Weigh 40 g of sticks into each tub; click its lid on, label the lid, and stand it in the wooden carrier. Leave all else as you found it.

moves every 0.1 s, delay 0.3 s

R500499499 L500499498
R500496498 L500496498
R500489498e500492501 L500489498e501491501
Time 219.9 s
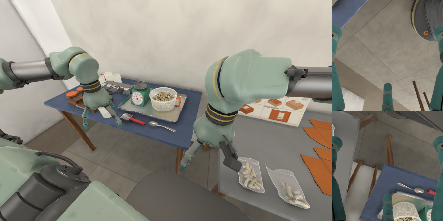C540 R529585296500600500411500546142t500418647i571541647m429541647e597527280 L433592340500600500589500454142t500582647i571459647m429459647e376535299 E528540

R501480498e500483500 L500479499e501481501
R501471499e500474500 L500471498e501473501
R501468499e500471500 L500468498e501471501
R500469499e499472500 L500469498e501471501
R500474499e500476501 L500474499e501475502
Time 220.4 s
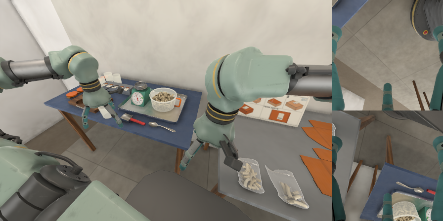C540 R528584296500600500411500546142t500418647i571541647m429541647e597527279 L433592339500600500589500454142t500582647i571459647m429459647e376535298 E528540

R500484499e500484503 L500483499e500483503
Re500493503
R501498498
hold
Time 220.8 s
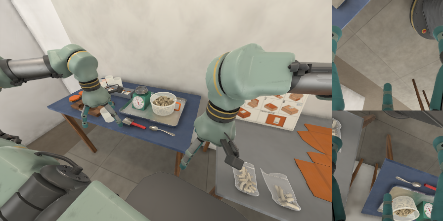C540 R528583296500600500411500546142t500418647i571541647m429541647e597526279 L433591340500600500589500454142t500582647i571459647m429459647e376534298 E528540

hold
hold
hold
hold
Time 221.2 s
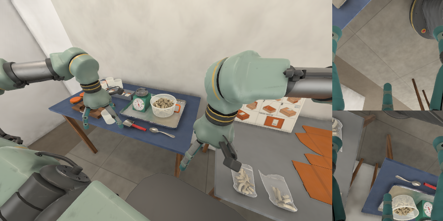C540 R529585296500600500411500546142t500418647i571541647m429541647e597528279 L433593340500600500589500454142t500582647i571459647m429459647e376535299 E528540

L500499498
L501500498500499499500
L501502498500499498500
L501503498500499497500
L501504499500498497500
L502506499499498496500
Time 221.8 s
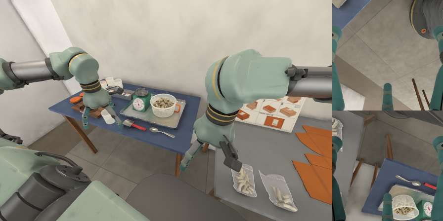C540 R529585296500600500411500546142t500418647i571541647m429541647e597527279 L433592339500600500589500454142t500582647i571459647m429459647e376535299 E528540

L503508499499498495500e497517502
L505509499499498494500e497521503
L507510499499498494500e497523504
L509511499498498494500e498524506
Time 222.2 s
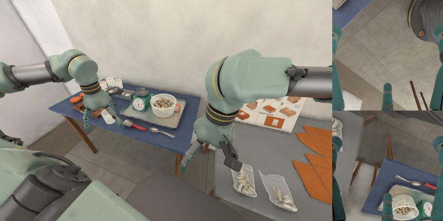C540 R529585296500600500411500546142t500418647i571541647m429541647e597527279 L434594340504600499590496456142t500582647i571459647m429459647e375538298 E528540

L512512500498499493500e500525508
L515513501498500493500e501527510
L518513501498500493500e503528513
L521512502498501493500e504526514
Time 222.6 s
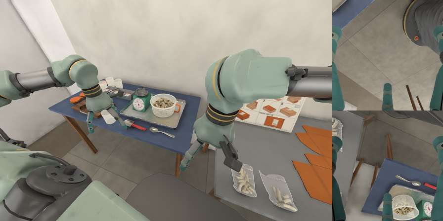C540 R529585296500600500411500546142t500418647i571541647m429541647e597527279 L436598340511599498590489458142t500582647i571459647m429459647e374545299 E528540

L524510502498502493500e508525517
L528509503499503494500e511524520
L530508502499504494500e513523523
Re500500501 L533506503500505495500e516518524
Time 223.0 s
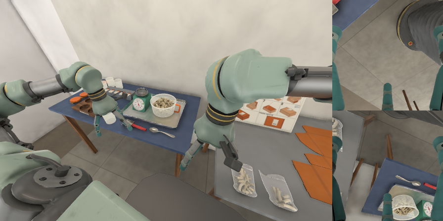C540 R529585296500600500411500546142t500418647i571541647m429541647e597527279 L442603340519598495589480459142t500582647i571459647m429459647e374554302 E528540

L533505503500506496500e517513526
Re499501500 L535502503500506497500e521508528
L535499502500506498500e522504529
Re500501500 L532497500499505500500e523498527
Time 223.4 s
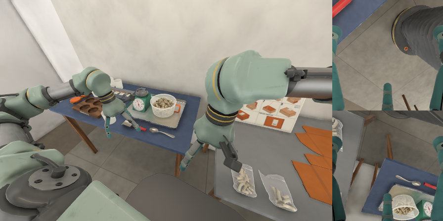C540 R529585296500600500411500546142t500418647i571541647m429541647e597527279 L450606342525596493586474456142t500582647i571459647m429459647e378561309 E528540

L529496499499504501500e522494526
Re499501501 L527495498499503502500e523488524
Re500502501 L524494498499502503500e522484522
L520492499500501504500e522480519
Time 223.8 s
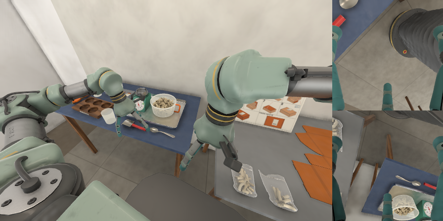C540 R529585296500600500411500546142t500418647i571541647m429541647e597527279 L463607343528596490581471450142t500582647i571459647m429459647e385563318 E528540

L517491500501501505500e521477517
L514490501501501506500e520475515
L511489501502500507500e519474513
L508488502502499507500e518472510
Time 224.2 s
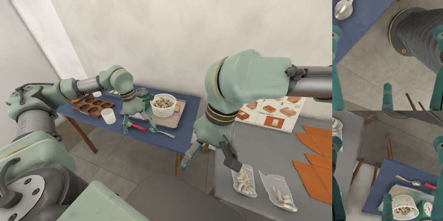C540 R529585296500600500411500546142t500418647i571541647m429541647e597527279 L471606343524596488581473448142t500582647i571459647m429459647e392558325 E528540

L505488503503498507500e515472507
L502489503503498507500e515472505
L500488503504497507500e513474503
L498488504504497507500e511474501
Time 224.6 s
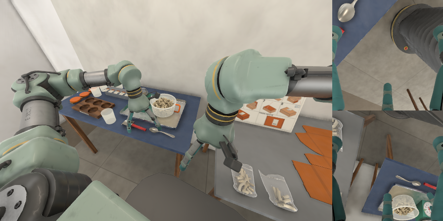C540 R528585296500600500411500546142t500418647i571541647m429541647e596527279 L475603344517598490582480447142t500582647i571459647m429459647e398549330 E528540

L497488504504497506500e509475499
L496489504504497506500e509477499
L496490503503497505500e507480498
L496491503503497504500e506483498
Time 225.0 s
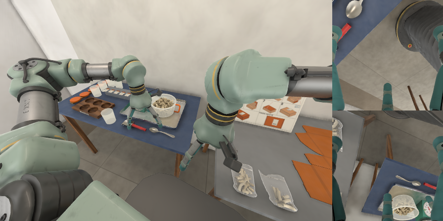C540 R528585296500600500411500546142t500418647i571541647m429541647e596527279 L475599345509599494585489449142t500582647i571459647m429459647e402540330 E528540

L496492502502497503500e505487498
L497493502502497503500e504490499
L498495501e504492499
L499496500
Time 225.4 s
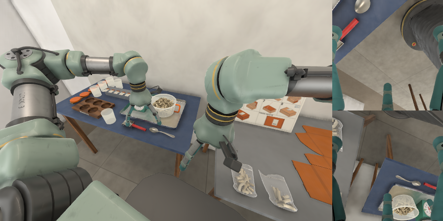C540 R528585296500600500411500546142t500418647i571541647m429541647e596527279 L473596347503600498587496452142t500582647i571459647m429459647e404533329 E528540

L499497499501500501500
hold
hold
hold
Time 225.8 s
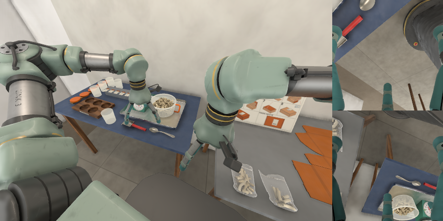C540 R528585296500600500411500546142t500418647i571541647m429541647e596527279 L472595348500600499589499454142t500582647i571459647m429459647e405529329 E528540

L501499498
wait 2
R500499499
R499499501501501501500
R499500503502502502500
R498500505504504502500
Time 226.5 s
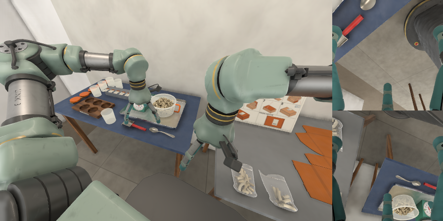C540 R528585296500600500411500546142t500418647i571541647m429541647e596527279 L472595348500600500589500454142t500582647i571459647m429459647e405529329 E528540

R498500507505505503500e503502499
R497500509506506504500e503500498
R496500512507506505500e505501498
R495500514508507506500e505502498
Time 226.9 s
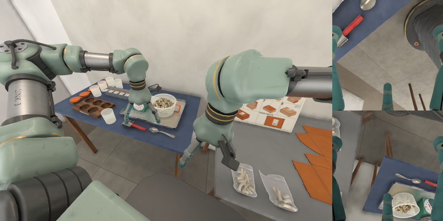C540 R528585298498600502413497549142t500418647i571541647m429541647e597527279 L472595348500600500589500454142t500582647i571459647m429459647e405529329 E528540

R494499517510508507500e505503498
R493498519511509509500e506502496
R493496522512509510500e507503496
R492495524513509511500e508501495
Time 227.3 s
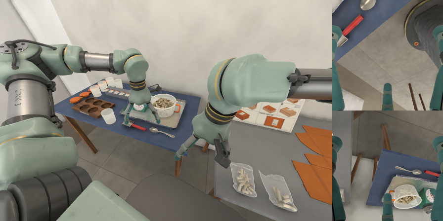C540 R526586302493599511417488555142t500418647i571541647m429541647e598527278 L472595348500600500589500454142t500582647i571459647m429459647e405529329 E528540

R492493525514509512500e508502495
R490491526515508513500e508502495
R490487527516507515500e509503494
R489484527516506516500e509503494
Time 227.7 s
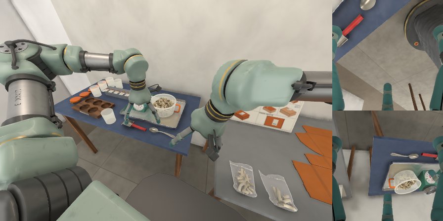C540 R523585311484595526426471560142t500418647i571541647m429541647e600527277 L472595348500600500589500454142t500582647i571459647m429459647e405529329 E528540

R489481526517504517500e511504493
R487479524517502517500e510503493
R487475522518500518500e511503492
R486473519518498518500e511502492
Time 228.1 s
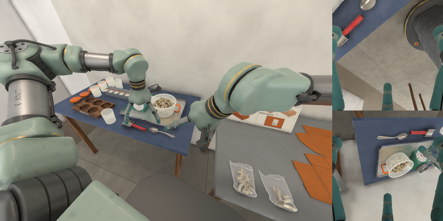C540 R519580321471585544438449559142t500418647i571541647m429541647e603527275 L472595348500600500589500454142t500582647i571459647m429459647e405529329 E528540

R485470514518496519500e512503491
R484468509518493518500e512503491
R484468502517490518500e511505491
R484467496517488517500e512504490
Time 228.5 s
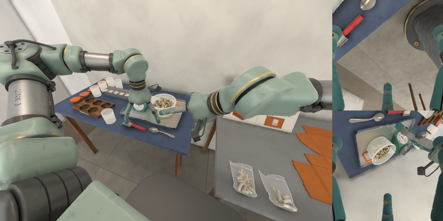C540 R514572330455567559451426546142t500418647i571541647m429541647e606527272 L472595348500600500589500454142t500582647i571459647m429459647e405529329 E528540

R484469489516485515500e512504490
R484472482515483513500e512504490
R485475475514480511500e512502489
R487478470514479509500e512503489
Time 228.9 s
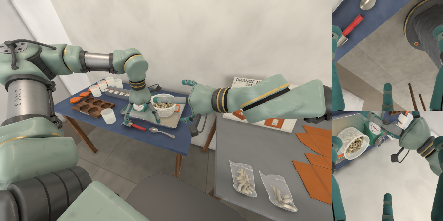C540 R507561331437543564464410525142t500418647i571541647m429541647e610528269 L472595348500600500589500454142t500582647i571459647m429459647e405529329 E528540

R491480467514478506500e512501487
R496483466515477503500e512500486
R501488466514477499500
R505495465514477496500
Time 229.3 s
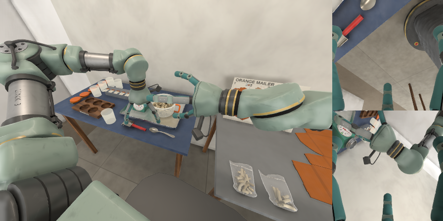C540 R502552323419524553473404502142t500418647i571541647m429541647e613528265 L472595348500600500589500454142t500582647i571459647m429459647e405529329 E528540

R509503465513477492500e511500485
R513511464511478489500e511501485
R517518466509479486500e510499485
R522525467508480483500e510499485
